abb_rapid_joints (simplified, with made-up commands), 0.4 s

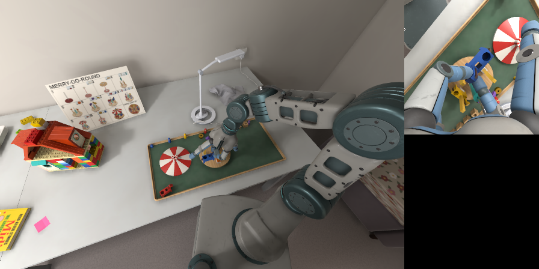R joints 45 -91 2 127 -18 43 33, 336 162 932, -10 23 -97, 90 44 2, 4, tips 0 -11 156, 106 0 152, 0 13 157, -106 0 152. Torso joints 564. Base. Head 8 55. Camera 11 173 1525, 57 8 -82, 14 -99 0
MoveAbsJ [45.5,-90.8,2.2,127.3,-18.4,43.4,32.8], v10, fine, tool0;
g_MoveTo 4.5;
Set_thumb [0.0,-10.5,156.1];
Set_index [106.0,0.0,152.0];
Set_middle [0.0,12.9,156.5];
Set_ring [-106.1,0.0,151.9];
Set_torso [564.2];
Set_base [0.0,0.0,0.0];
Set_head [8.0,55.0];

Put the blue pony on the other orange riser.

MoveAbsJ [48.7,-80.4,-0.6,118.8,-26.4,56.4,30.1], v300, fine, tool0;
g_MoveTo 0.0;
Set_thumb [0.0,7.0,145.3];
Set_index [100.4,0.0,155.2];
Set_middle [0.0,-13.8,138.6];
Set_ring [-99.5,0.0,155.1];
